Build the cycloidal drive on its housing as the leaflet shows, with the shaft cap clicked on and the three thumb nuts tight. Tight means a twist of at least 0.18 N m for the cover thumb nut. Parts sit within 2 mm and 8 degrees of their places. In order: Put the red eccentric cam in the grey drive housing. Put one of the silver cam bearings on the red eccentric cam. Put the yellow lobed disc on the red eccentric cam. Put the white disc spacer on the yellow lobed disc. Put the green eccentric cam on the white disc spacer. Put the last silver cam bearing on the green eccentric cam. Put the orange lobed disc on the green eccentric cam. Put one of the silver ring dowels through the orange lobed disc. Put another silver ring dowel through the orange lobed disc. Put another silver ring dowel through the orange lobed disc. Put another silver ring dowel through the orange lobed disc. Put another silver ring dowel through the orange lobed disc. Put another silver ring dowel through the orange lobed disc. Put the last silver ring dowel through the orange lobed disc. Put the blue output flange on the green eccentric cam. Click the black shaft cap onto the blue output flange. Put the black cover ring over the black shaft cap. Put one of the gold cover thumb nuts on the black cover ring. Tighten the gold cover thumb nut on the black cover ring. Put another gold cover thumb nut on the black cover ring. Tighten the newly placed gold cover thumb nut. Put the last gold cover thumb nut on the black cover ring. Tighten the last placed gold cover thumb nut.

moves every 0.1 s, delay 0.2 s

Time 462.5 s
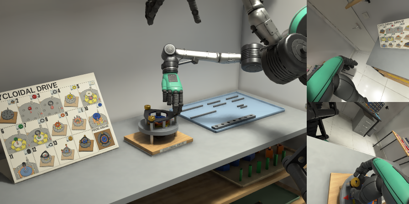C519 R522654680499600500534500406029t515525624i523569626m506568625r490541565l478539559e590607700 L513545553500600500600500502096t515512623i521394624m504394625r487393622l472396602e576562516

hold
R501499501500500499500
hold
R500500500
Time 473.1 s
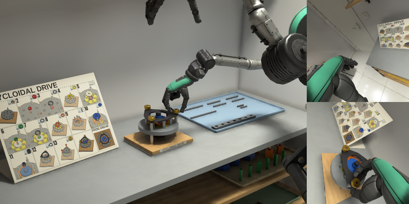C519 R523655680501600501401501489030t515524624i524569626m506569625r490541558l478541552e624614717 L513545552500600500600500502096t515512623i521394624m504394625r487393622l472396602e576562516

R499500502499449500500r500500502l500500502
R499500501499448500500r500500502
R499500500499446500500r500500502
R500500499500445500500r500500502l500500502
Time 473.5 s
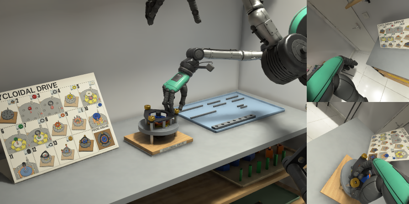C519 R522654681500600501435501424030t515524624i524569626m506569625r490541563l478540557e615610716 L513545552500600500600500502096t515512623i521394624m504394625r487393622l472396602e576562516

R500500498500444499500
R500500498501444499500e450485470
R500500499501445499500r500499501l501499501
R501499500501461499500
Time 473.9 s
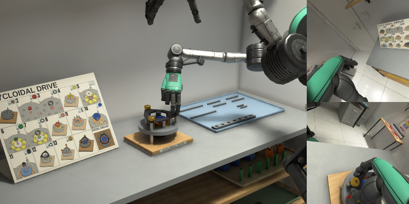C519 R522655680499600500511500401030t515524624i524569626m506569625r490541565l478540559e596608705 L513545553500600500600500502096t515512623i521394624m504394625r487393622l472396602e576562516

R501499499501483499500
R501499500501496499500
R501500501
hold
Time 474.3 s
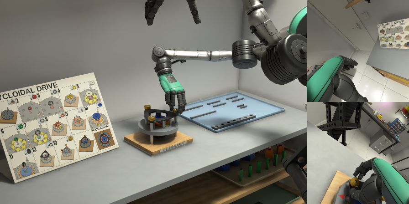C519 R522654680500600500553500415030t515524624i524569626m506569625r490540566l479539560e587604699 L513545552500600500600500502096t515512623i521394624m504394625r487393622l472396602e576562516

hold
hold
hold
R501501499
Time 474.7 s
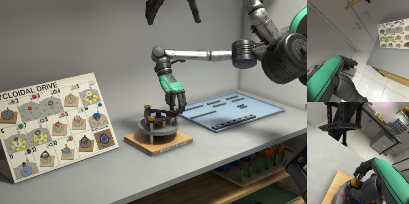C519 R522654680500600500554500416030t515524624i524569626m506569625r490540566l479539560e587604699 L513545552500600500600500502096t515512623i521394624m504394625r487393622l472396602e576562516

hold
hold
R500500500500501500500i499498499m500499500
R500500500500503500500t500504500i499494499m500495500
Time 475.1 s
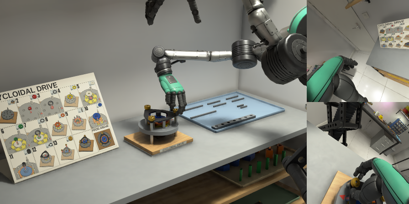C519 R522655680500600500554500416030t515524624i524569626m506569625r490540566l479539560e587605699 L513545552500600500600500502096t515512623i521394624m504394625r487393622l472396602e576562516

Ri500495500
Rm500495500
R500500500500503500500t500503500i500502500m500495500
R500500501500510500500t500503500m500495500
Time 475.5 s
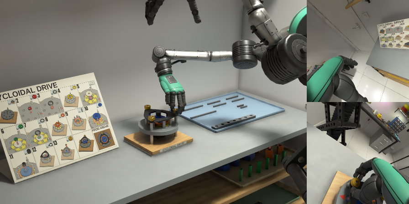C519 R522655680500600500551500414022t515528624i524565625m506564625r490540566l479539560e588605699 L513545552500600500600500502096t515512623i521394624m504394625r487393622l472396602e576562516

R500500501500527500500t500498500m500498500
R501499501500544501500t501504499i500495500m500498499r500500499
R502499501499553501500t502511497i499492499m499495497r500500497l500500498e547510533
R502498501499555501500t502517496i499490498m499493497l501500497
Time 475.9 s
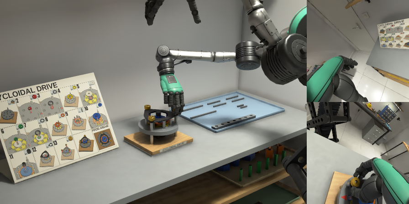C519 R522655680500600501517501401022t514528624i524566625m506562626r490540566l479539560e596608705 L513545552500600500600500502096t515512623i521394624m504394625r487393622l472396602e576562516

R501498501499555501500t502515496m499492497r500500497
R501498500499555501500t502515496i499491498m500491497r500500497l501501497
R501498499498554501500m500491496r500500497e536495518
R501498498498552501500i498491497r500500497l500500498e529510504
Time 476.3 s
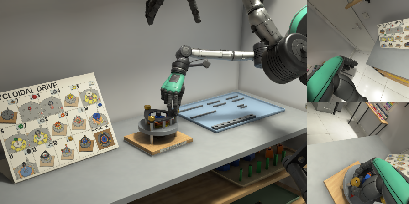C519 R522655681501600501440502420017t514531624i524564625m506562625r490540562l479539556e616608717 L513545553500600500600500502096t515512623i521394624m504394625r487393622l472396602e576562516

R501498498499552501500r500500497l500500498e520519495
R501498498500553501500
R501498498500554501500t504515495r500501497l500501498
R501498498500554501500
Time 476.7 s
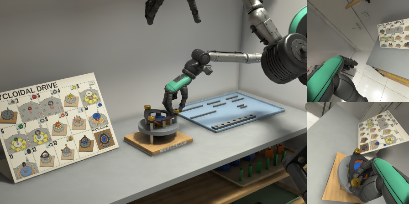C519 R523655681501600500401501484017t513530624i523563625m506562625r490540559l479540554e624614717 L513545553500600500600500502096t515512623i521394624m504394625r487393622l472396602e576562516

R500498499500555501500
R500498499500556500500t504515496r500501499l500501499
R500498499500556500500
R500498498500554500500
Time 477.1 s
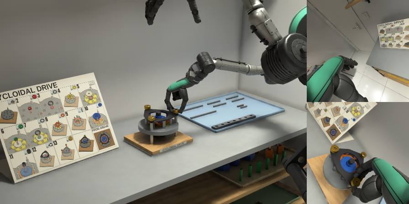C519 R523655680500600499420501560017t514530624i523563625m506561625r490541557l479541552e617626704 L513545553500600500600500502096t515512623i521394624m504394625r487393622l472396602e576562516

R500498498501537500500m500492497r499501499l500501499
R500498498501516500500
R500498499
hold
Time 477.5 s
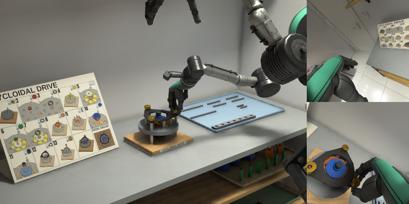C519 R523655680500600500462500592017t514530624i523564625m506562625r490542556l478542551e608630692 L513545552500600500600500502096t515512623i521394624m504394625r487393622l472396602e576562516

Rt502513496i499492498m500493497r500501500
R499498499500497500500t501505499i500497499m500497499
R499499499500493500500t500499500i500501500m500501500r500499500
R499499500501477500500t500499500i500501500m500501500r500499500
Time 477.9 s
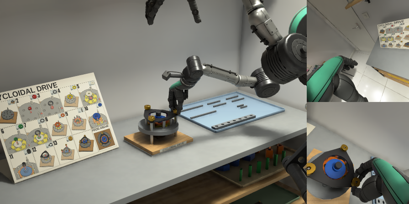C519 R523655680500600500461500592018t514530624i524564625m506562625r490542556l478542551e608630692 L513545553500600500600500502096t515512623i521394624m504394625r487393622l472396602e576562516

R500499500501458500500t500498500i500502500m500502500
R501499500500448500500t500498500i500503500m500502500e532481543
R501499500500445500500t500497500i500504500m500503500
R500499500500444500500t500498500i500502500m500503499
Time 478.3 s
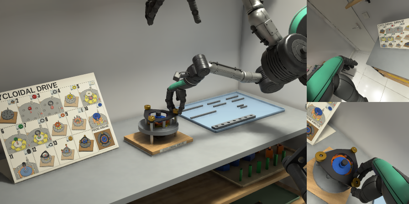C519 R523655680500600500420500560023t514527624i524566625m506565626r490541556l478542551e617626703 L513545552500600500600500502096t515512623i521394624m504394625r487393622l472396602e576562516

R500499500500444500500m500502500
R500499500500445500500m500502500r500499502l500499501
R500500501499447500500r500499504l501497503
R499499502499448500500l500499504e489479510
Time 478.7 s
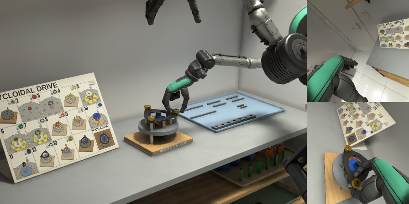C519 R523655680501600501401501483027t514526624i524568625m506568625r490541556l478542551e624614717 L513545552500600500600500502096t515512623i521394624m504394625r487393622l472396602e576562516

R499499502499449500500t501499500i500501500m500501500r500500506l501498504
R498499502499449500500r500500505l500501504
R499500500499447500500r500500504l501499504
R499500499500445500500l501500504
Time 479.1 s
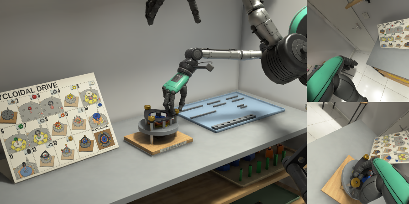C519 R522655681501600501440501420029t515525624i524569625m506569626r490540563l478540556e616609717 L513545553500600500600500502096t515512623i521394624m504394625r487393622l472396602e576562516

R500500499500444500500r500500502
R500500499500445499500l500500501
R500500499501445499500
R500499499501456499500
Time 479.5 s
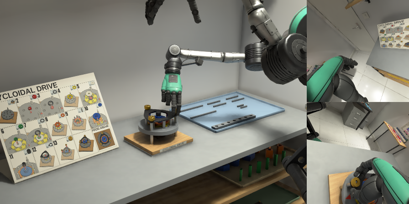C519 R522655680499600500517500401030t515525624i524569625m506569626r490540566l479539560e597609706 L513545553500600500600500502096t515512623i521394624m504394625r487393622l472396602e576562516

R500498500501478499500
R501499501
hold
hold
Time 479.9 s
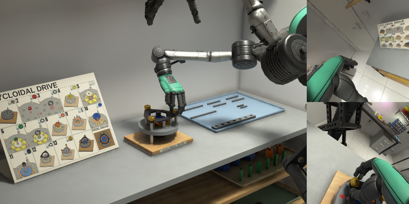C519 R522655680500600500554500416029t515525624i524569625m506569625r490540566l478539560e587605698 L513545552500600500600500502096t515512623i521394624m504394625r487393622l472396602e576562516

hold
R500500500500501500500t500502500i500497500m500497500
R500500500500502500500t500504500i500495500m500495500
R500500500500502500500t500504500m500495500
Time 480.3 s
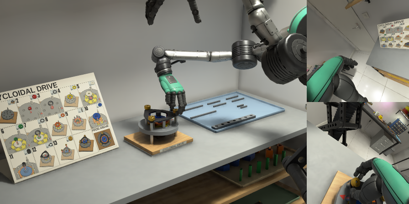C519 R522655680500600500553500415029t515525624i524569625m506569626r490540566l478539560e587605699 L513545552500600500600500502096t515512623i521394624m504394625r487393622l472396602e576562516

R501500500500502500500t500504500i500495500m500495500
R500499500500504500500t500504500i500499500m500495500
R500499500500510500500t500499500m500494500
R500500500500527500500t500503499i499497499m500498499
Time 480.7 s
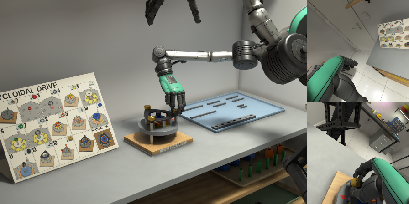C519 R522655680500600500550500413020t515528624i524564626m506563626r490540566l478539560e588605699 L513545552500600500600500502096t515512623i521394624m504394625r487393622l472396602e576562516

R501500501500544500500t501510497i499493498m500496497r500500498l501500498
R501499502499553501500t502517495i499491497m500495496r500500497e547510533
R501499502499555501500t503517495m500494497l501500497
R502498501499555501500i498491498r500500497
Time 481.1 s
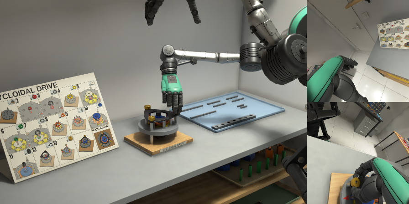C519 R522655680500600501496501400017t513530624i524563625m506561625r490540564l479539558e601610709 L513545552500600500600500502096t515512623i521394624m504394625r487393622l472396602e576562516

R502498500499555501500t504514496r500500497l501500498
R502498498499554501500i498490497l500500498e537496517
R502498497499554501500t505514496r500500497l500500498e529512502
R502498498499554501500e520522493
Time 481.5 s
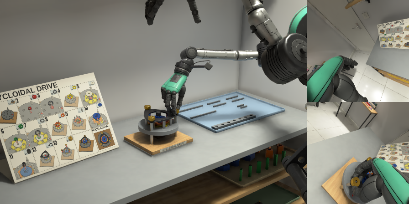C519 R522655681501600501425501433017t513531624i524564626m506561625r490540561l479539555e619609718 L513545553500600500600500502096t515512623i521394624m504394625r487393622l472396602e576562516

R502498498499553501500i499491497r500501497l500501498
R501498497500553500500
R501498497500555500500
R500498498500556501500t506514496r500501498l500501498
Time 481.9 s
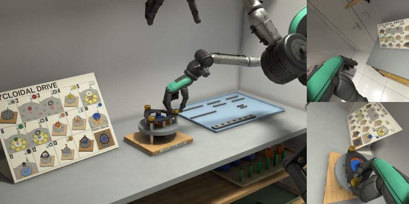C519 R523655681501600500400501505017t513531624i524564625m506561625r490541558l479540553e624618714 L513545553500600500600500502096t515512623i521394624m504394625r487393622l472396602e576562517

R500498498500555501500
R500498498500555500500
R499498498500553500500r499502499l500501499
R499498497501535500500
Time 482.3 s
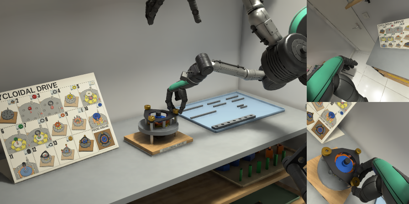C519 R523655681500600499435501576017t514530624i524563625m506561625r490541556l478541551e614629698 L513544553500600500600500502096t515512623i521394624m504394625r487393622l472396602e576562517

R499498498501514500500
Rt506515495
hold
Rt505512497i498492498m500496498
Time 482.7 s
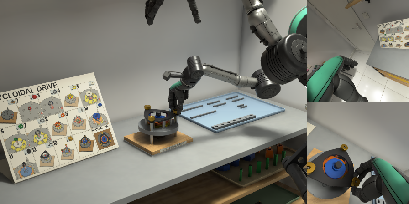C519 R523655680500600500462500592017t514530624i524563625m506561625r490543556l478542551e608631691 L513545553500600500600500502096t515512623i521394624m504394625r487393622l472396602e576562517

R498498499501498500500t502505499i499497499m500498499
R498498499501493500500t500499500i500501500m500501500
R498498499500475500500t500499500m500501500
R499498499500456500500t500498500i500502500m500502500
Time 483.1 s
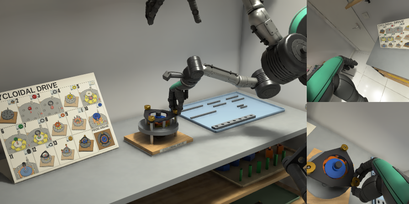C519 R523655680500600500458500591019t514529624i524564625m506561625r490543556l478542551e609631692 L513545552500600500600500502096t515512623i521394624m504394625r487393622l472396602e576562516

R500499499500446500500t500498500i500502500m500502500e532481543
R500499500500444500500t500497500i500504500m500503500
R500499500500444500500
R500499499500445500500t500499500
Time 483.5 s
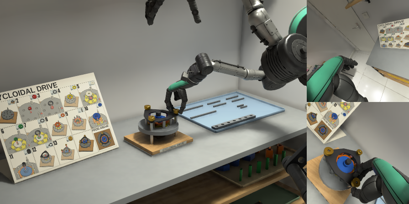C519 R523655680501600500409501541024t514527624i524567625m506565625r490543556l478542551e620624707 L513545553500600500600500502096t515512623i521394624m504394625r487393622l472396602e576562516

R500499500500446500500m500503500r500499502l500499501
R499499501500447500500m500502500
R499500502499447501500
R499500502499447500500t501499500r500498506l501498505
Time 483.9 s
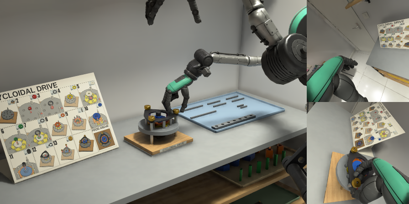C519 R523655680501600501407502463028t514526624i524569625m506568625r490542557l478541551e623613718 L513545552500600500600500502096t515512623i521394624m504394625r487393622l472396602e576562516

R499500501500447500500l501499504
R498499500499445500500r500499504
R499500500499444500500r500500502l500500502
R499500499500444499500m500501500r500500502
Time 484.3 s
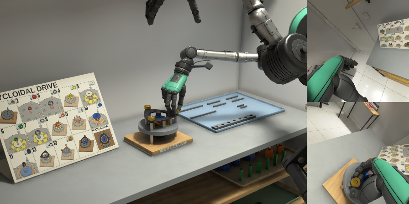C519 R522655681500600501460501408029t515525624i524569625m506568625r490540562l478540556e611612713 L513545553500600500600500502096t515512623i521394624m504394625r487393622l472396602e576562516

R500500499501444499500l500500502
R500499498501445499500r500500502
R500498499501461499500r500500502l501500502
R501498499501482499500
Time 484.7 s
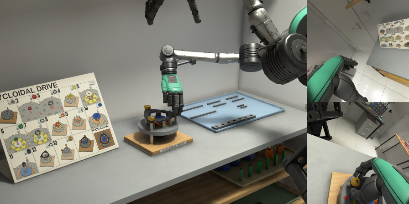C519 R522655680499600500540500408029t515525624i524569625m506569625r490540564l478540558e591607701 L513545553500600500600500502096t515512623i521394624m504394625r487393622l472396602e576562516

hold
R501500501l500499501
R500500501500500500500
hold
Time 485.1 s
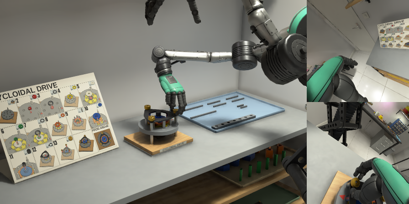C519 R522655680500600500554500416029t515525624i524569625m506569625r490540566l479540559e587605698 L513545552500600500600500502096t515512623i521394624m504394625r487393622l472396602e576562516

Ri499498500m500499500
R500499499500501500500t500504500i499495500m500495500
R500499500500503500500i500495500
Ri500495500m500495500
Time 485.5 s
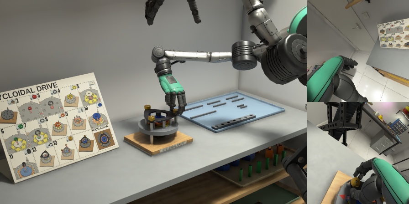C519 R522655680500600500553500415027t515525624i524567625m506568625r490540566l478539560e587605698 L513545552500600500600500502096t515512623i521394624m504394625r487393622l472396602e576562516

Rt500503500i500499500m500495500
R500500500500503500500t500503500m500495500
R500500500500506500500t501500500i500497499m500499499
R501500501500521500500t501506498i499494498m500498498r500500499l501500499
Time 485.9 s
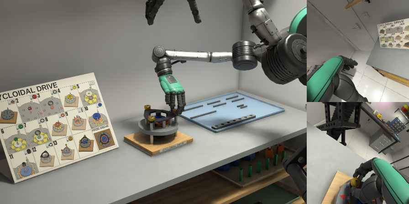C519 R522655680500600500550500413020t515528624i524565626m506562626r490540566l478539560e588606699 L513545552500600500600500502096t515512623i521394624m504394625r487393622l472396602e576562516

R501500501500540500500t501511497i499492498m500496497r500500497l501501497
R501499501499552500500t501513497m500495498
R501499501499555501500t502513496i499492498m500494498r500500497
R501499501499555501500t503515496i499491498m499493498r500500497l501500498
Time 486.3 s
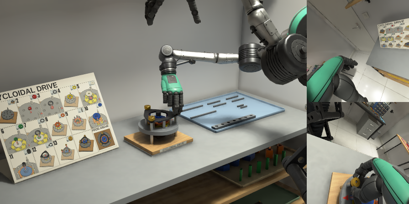C519 R522655680501600501502501400018t514530624i524563625m506562625r490540564l479540557e600611707 L513545552500600500600500502096t515512623i521394624m504394625r487393622l472396602e576562517

R501499500499555501500m499492497l501500498
R501498499499554501500t505514496r500500497l500500498
R501498498499553501500r500500497l500500498e531499511
R501499499499552501500e522510500
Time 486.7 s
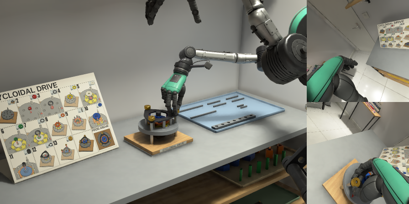C519 R523655680501600501430501429017t511531623i525562626m506563625r490540561l479540555e619612717 L513545552500600500600500502096t515512623i521394624m504394625r487393622l472396602e576562516

R500499499499552501500t510514496i497493497r500501497l500501498
R501499498500554501500
R501499498500555500500t513513496i497492497l500501498
R501498496499555500500
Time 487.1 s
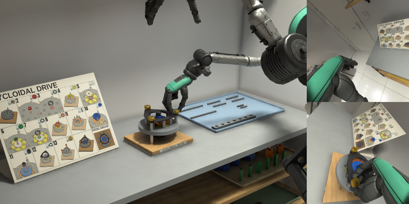C519 R522655681501600500400501498014t508532623i524563625m506559624r490541558l478541553e624617714 L513545553500600500600500502096t515512623i521394624m504394625r487393622l472396602e576562517

R501498496500556500500t514513496i498490497m500496498r500501499l500501499
R500499495500556500500
R499499494500556500500t515511497i498488496m500500501
R498498493501543500500t507511497i499491497m500498500r500501499
